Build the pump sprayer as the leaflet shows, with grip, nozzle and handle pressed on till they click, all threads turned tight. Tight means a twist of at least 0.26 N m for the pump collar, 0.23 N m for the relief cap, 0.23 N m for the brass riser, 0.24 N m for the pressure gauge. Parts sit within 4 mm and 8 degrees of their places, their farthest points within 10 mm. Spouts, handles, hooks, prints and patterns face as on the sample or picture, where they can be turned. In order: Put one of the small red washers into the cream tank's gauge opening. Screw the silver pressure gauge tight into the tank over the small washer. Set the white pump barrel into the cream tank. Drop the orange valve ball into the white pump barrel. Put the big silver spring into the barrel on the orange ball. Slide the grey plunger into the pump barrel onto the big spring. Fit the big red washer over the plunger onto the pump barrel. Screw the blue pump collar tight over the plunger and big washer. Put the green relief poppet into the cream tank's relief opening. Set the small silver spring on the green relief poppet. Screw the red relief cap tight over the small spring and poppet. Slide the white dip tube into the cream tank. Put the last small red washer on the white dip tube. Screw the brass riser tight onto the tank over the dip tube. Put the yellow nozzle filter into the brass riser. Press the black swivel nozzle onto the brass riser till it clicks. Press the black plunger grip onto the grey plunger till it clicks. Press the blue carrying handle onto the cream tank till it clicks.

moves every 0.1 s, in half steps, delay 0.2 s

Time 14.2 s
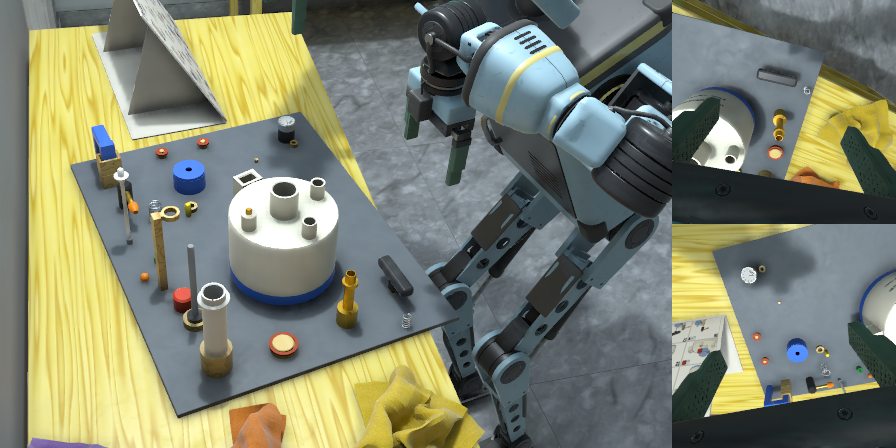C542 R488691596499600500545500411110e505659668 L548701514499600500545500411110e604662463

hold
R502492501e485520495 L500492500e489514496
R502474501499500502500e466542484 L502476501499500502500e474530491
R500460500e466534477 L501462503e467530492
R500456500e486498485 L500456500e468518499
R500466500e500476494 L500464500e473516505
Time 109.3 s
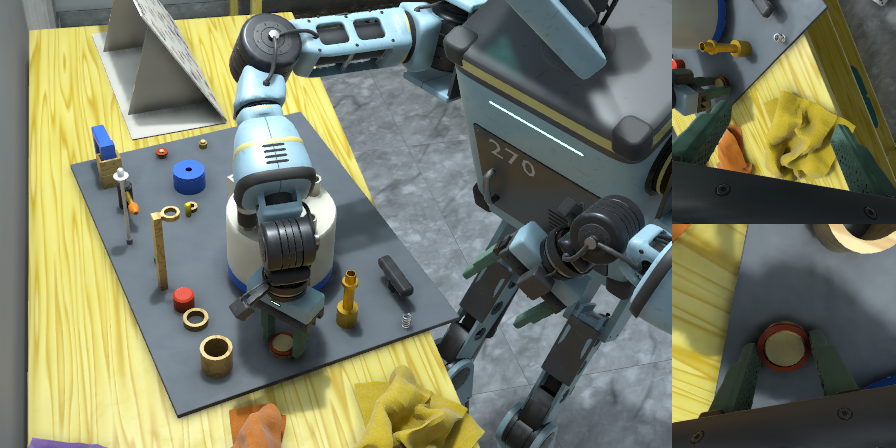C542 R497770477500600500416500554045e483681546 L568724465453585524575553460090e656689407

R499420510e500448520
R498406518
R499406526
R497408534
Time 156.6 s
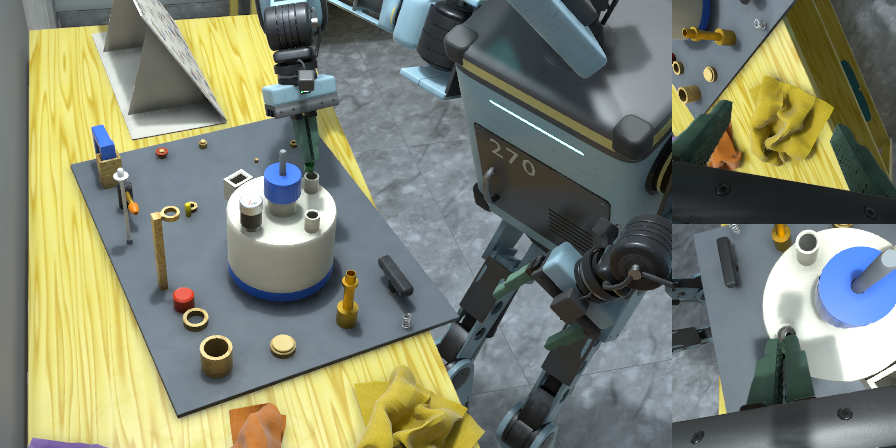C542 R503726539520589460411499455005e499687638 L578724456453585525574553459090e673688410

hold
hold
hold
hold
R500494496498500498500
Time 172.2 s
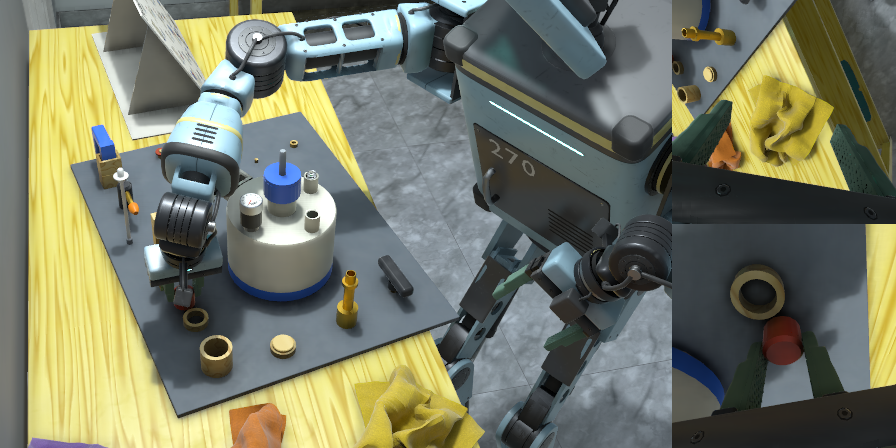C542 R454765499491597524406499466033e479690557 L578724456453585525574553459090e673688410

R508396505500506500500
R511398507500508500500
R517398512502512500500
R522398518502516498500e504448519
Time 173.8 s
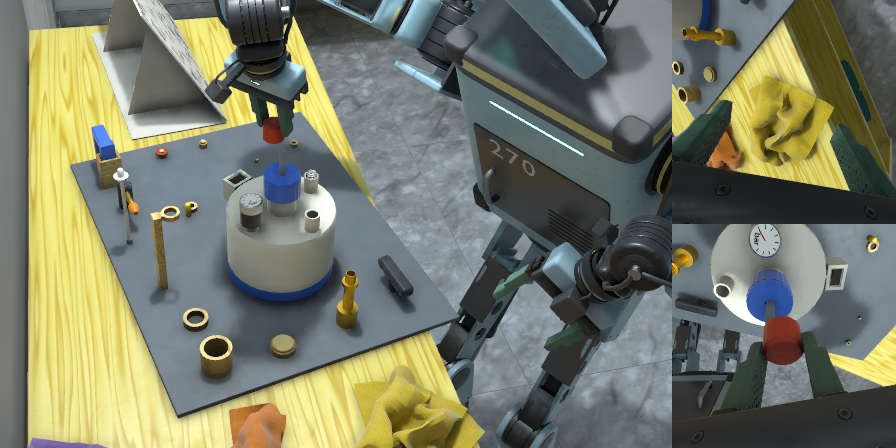C542 R491700527513597521417499556033e482658591 L578724456453585525574553459090e673688410

R545580533500534498500
R526590519500520498500
R511576509500510498500
R504552502e498514504
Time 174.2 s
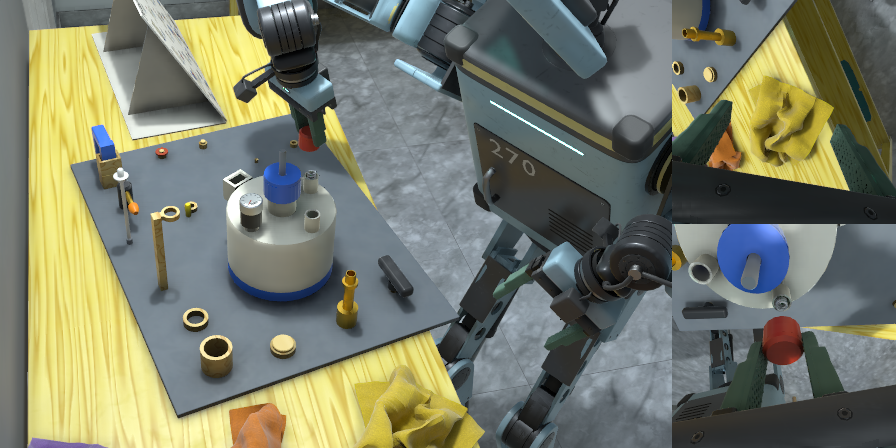C542 R503713537519597516438499578033e483664604 L578724456453585525574553459090e673688410

R502526500
hold
hold
R498500500
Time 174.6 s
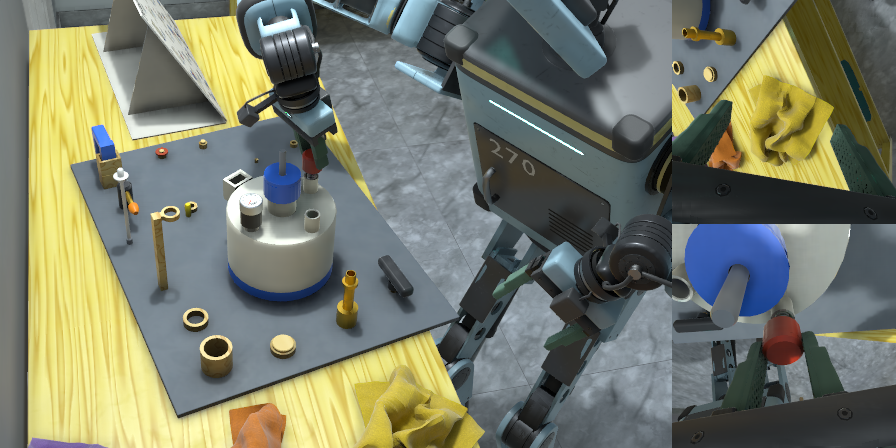C542 R505723537520597515440500580033e482668606 L578724456453585525574553459090e673688410

hold
hold
R500502500
R498506500
R496510502
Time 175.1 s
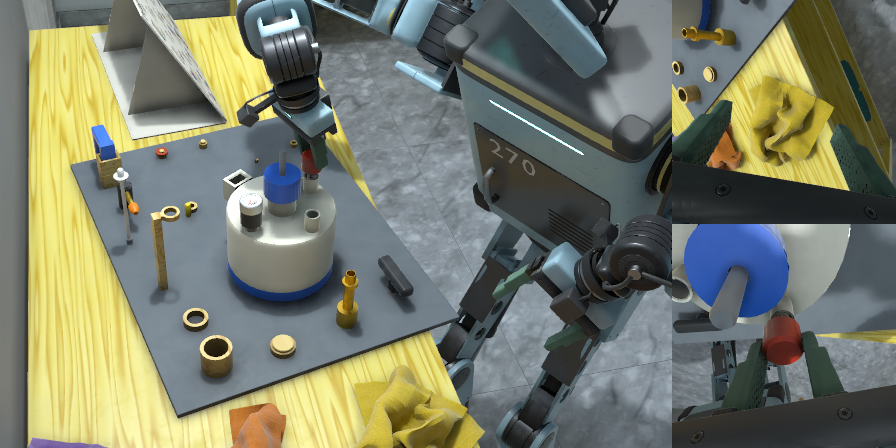C542 R504723537520597515440500580033e482668606 L578724456453585525574553459090e673688410

R498510502
R500510500
R500510500
R500510500
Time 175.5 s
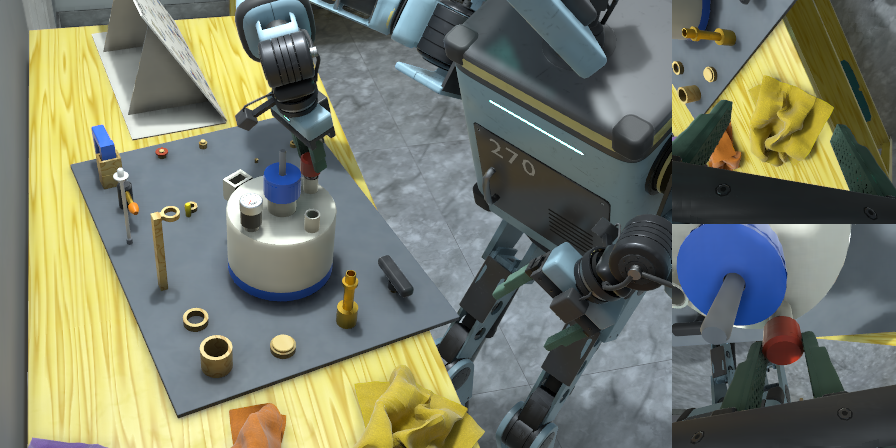C542 R504725538520597515440500580033e482669606 L578724456453585525574553459090e673688410

R500510500
R500512500
R500512500
R500512500
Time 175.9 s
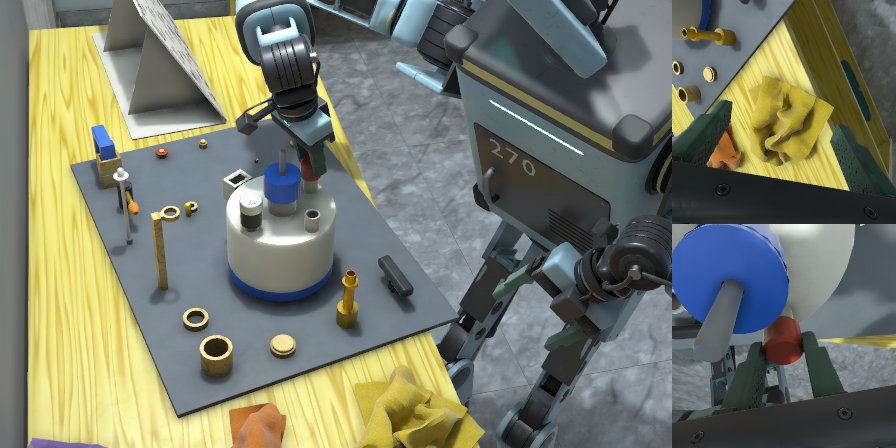C542 R504727537520597515440500580033e482670606 L578724456453585525574553459090e673688410

R500500500
hold
hold
hold
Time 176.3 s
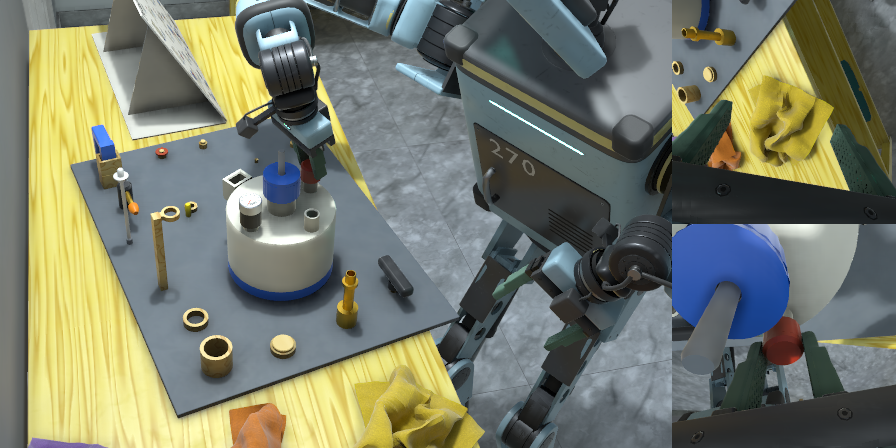C542 R504728538520597516440500580033e481670606 L578724456453585525574553459090e673688410

hold
hold
R498494500
R498490500
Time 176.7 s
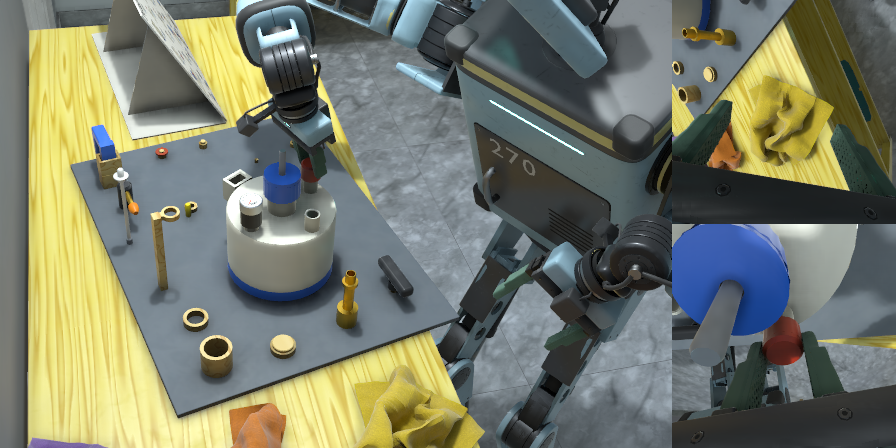C542 R504728538520597515440500580033e482670606 L578724456453585525574553459090e673688410

hold
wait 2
R500502500
R502506502502500502500
R502510502
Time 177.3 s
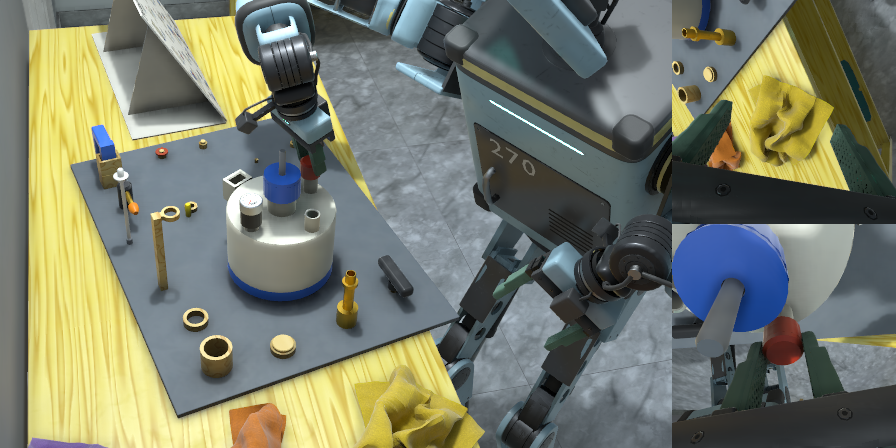C542 R504727537520597515440500580033e482670606 L578724456453585525574553459090e673688410

R500512500500500500500
R500512500
R500510500
R500508500
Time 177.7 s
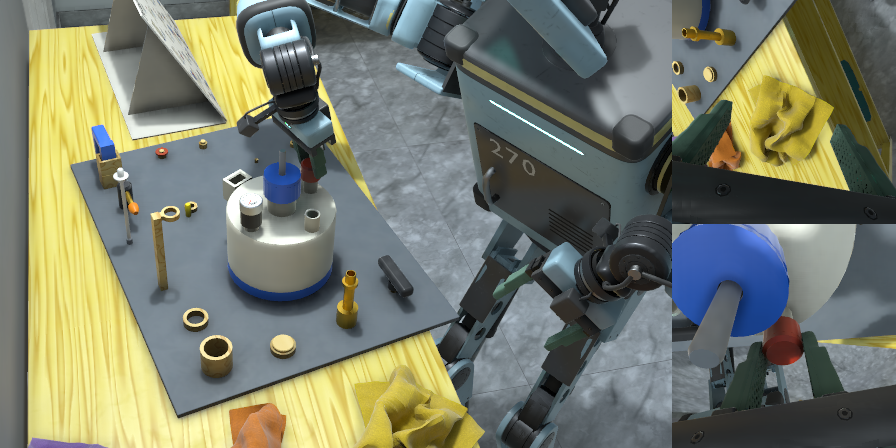C542 R504728538520597516440499580033e481670606 L578724456453585525574553459090e673688410

R500500500
hold
hold
hold
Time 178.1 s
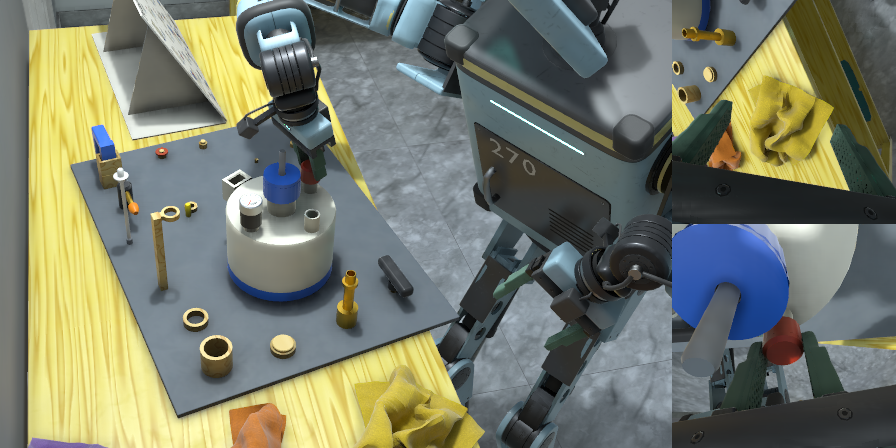C542 R504729538520597516440499580033e481671606 L578724456453585525574553459090e673688410

hold
hold
hold
R500500500500500500513
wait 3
